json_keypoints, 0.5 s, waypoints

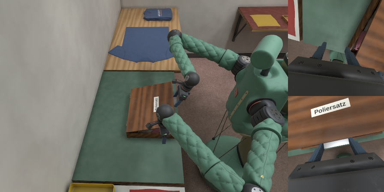R 559 8 149, 42 0 -91, 1 -100 0, 80. L 646 317 172, 0 0 -100, 10 -100 0, 60. Base. Camera 689 1014 1189, 6 -71 -70, -100 -5 -3
{"right": {"points": [508.4, 7.3, 257.4, 558.8, 57.6, 148.6, 559.3, -42.3, 148.5]}, "left": {"points": [645.9, 317.8, 292.3, 650.3, 277.4, 172.5, 642.4, 357.2, 172.1]}, "base": [0.0, 0.0, 0.000]}

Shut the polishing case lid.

{"right": {"points": [495.1, 6.9, 189.0, 546.0, 52.3, 80.5, 546.5, -37.8, 80.5]}, "left": {"points": [645.8, 317.8, 292.2, 650.3, 277.4, 172.5, 642.3, 357.2, 172.0]}, "base": [0.0, 0.1, 0.000]}
